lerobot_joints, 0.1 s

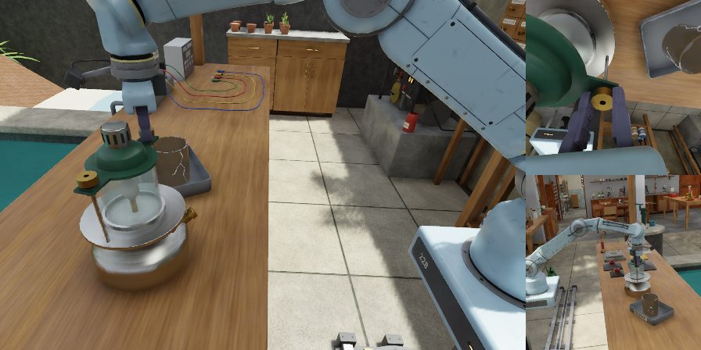R joints 9 51 -6 52 -22 91 117, 711 -137 233, 0 0 -100, 37 -93 1, 23. Torso joints 578. Base. Camera 504 343 460, -1 -84 -55, -100 -2 5
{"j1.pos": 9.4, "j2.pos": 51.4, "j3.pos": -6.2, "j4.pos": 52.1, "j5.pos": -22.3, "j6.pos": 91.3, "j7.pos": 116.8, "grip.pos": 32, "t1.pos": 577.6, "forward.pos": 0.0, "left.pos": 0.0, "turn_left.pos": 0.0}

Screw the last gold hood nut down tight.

{"j1.pos": 8.3, "j2.pos": 51.0, "j3.pos": -8.9, "j4.pos": 53.1, "j5.pos": -20.0, "j6.pos": 90.8, "j7.pos": 127.1, "grip.pos": 20, "t1.pos": 577.6, "forward.pos": 0.0, "left.pos": -0.1, "turn_left.pos": 0.0}
